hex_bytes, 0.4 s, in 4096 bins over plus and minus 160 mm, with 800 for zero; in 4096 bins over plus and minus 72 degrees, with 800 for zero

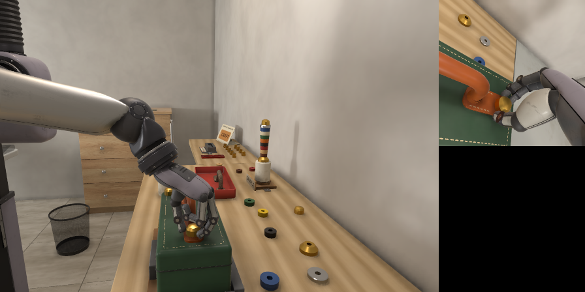R -37 228 404, 0 100 1, 97 0 -24, 21, tips 13 19 105, 20 53 106, 5 52 105, -8 34 55. Base. Camera 1168, 0 21 98, 100 -2 0

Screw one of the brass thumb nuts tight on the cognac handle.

7FC8077FC80180080EFA781F91F7A47E47A67D68017A97C28017FF7D5800800800
